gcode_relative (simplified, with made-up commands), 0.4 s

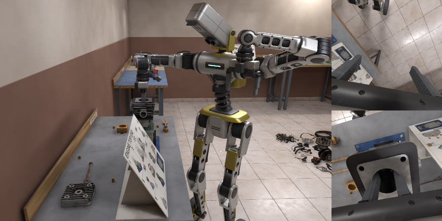R 412 -243 1042, 0 1 -100, 71 70 1, 31. L 331 269 1182, 0 0 -100, 0 100 0, 110. Base. Camera 1298 727 1431, -70 -64 -32, -68 74 0

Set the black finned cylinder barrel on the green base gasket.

T1 G91 G1 X-0.1 Y0.0 Z-35.8 A0.0 B0.0 C0.0 S36.7
